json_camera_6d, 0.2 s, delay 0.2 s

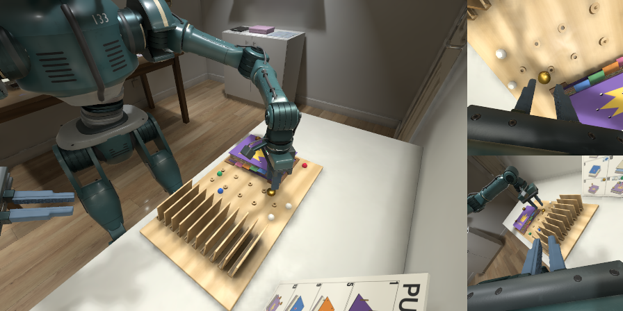R -278 81 364, 83 7 55, 22 87 -43, 12. L 112 71 631, 2 77 64, -18 -63 75, 32. Base. Camera 522, -2 -77 -63
{"right": {"position": [-0.278, 0.081, 0.364], "rotation": [0.511, -0.484, -0.710, 0.221, 0.873, -0.435], "gripper": 0.012}, "left": {"position": [0.112, 0.071, 0.631], "rotation": [-0.983, 0.130, -0.130, -0.183, -0.630, 0.755], "gripper": 0.032}, "base": [0.000, 0.000, 0.000]}

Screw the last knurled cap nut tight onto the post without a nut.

{"right": {"position": [-0.278, 0.081, 0.364], "rotation": [0.511, -0.484, -0.710, 0.222, 0.873, -0.435], "gripper": 0.012}, "left": {"position": [0.112, 0.075, 0.633], "rotation": [-0.983, 0.130, -0.127, -0.181, -0.629, 0.756], "gripper": 0.032}, "base": [0.000, 0.000, 0.000]}
